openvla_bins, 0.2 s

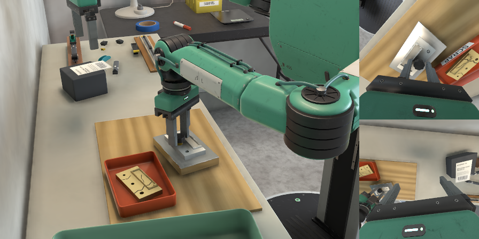R -239 -209 1160, 3 88 47, -47 -40 78, 110. L -2 40 1071, 3 88 47, -58 40 -71, 38. Camera 604, -3 -88 -47

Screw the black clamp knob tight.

128 128 128 128 128 128 255 128 128 128 126 53 88 87
